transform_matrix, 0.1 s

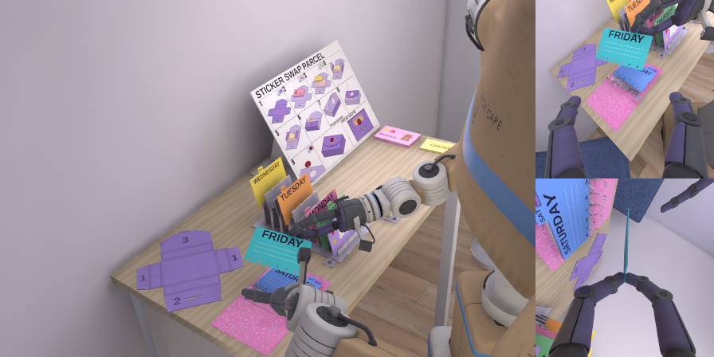R 403 -155 121, 93 36 -11, -7 45 89, 0, tips 0 -6 145, 0 6 145. L 405 17 121, 27 -75 -60, -96 -18 -21, 126, tips 0 75 146, 0 -74 147. Base. Camera 293 706 820, 15 -83 -54, -99 -11 -10
right matrix: -0.370 -0.070 0.926 0.403 0.816 0.452 0.360 -0.155 -0.444 0.889 -0.110 0.121; gripper: 0.000; thumb: 0.000 -0.006 0.145; index: 0.000 0.006 0.145
left matrix: -0.047 -0.961 0.271 0.405 -0.635 -0.181 -0.751 0.017 0.771 -0.208 -0.602 0.121; gripper: 0.126; thumb: 0.000 0.075 0.146; index: 0.000 -0.074 0.147
base: 0.000 0.000 0.000

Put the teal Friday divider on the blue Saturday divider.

right matrix: -0.283 0.021 0.959 0.395 0.896 0.363 0.257 -0.147 -0.343 0.932 -0.121 0.088; thumb: 0.000 0.007 0.138; index: 0.000 -0.013 0.134
left matrix: -0.047 -0.961 0.271 0.405 -0.636 -0.181 -0.750 0.017 0.770 -0.208 -0.603 0.121
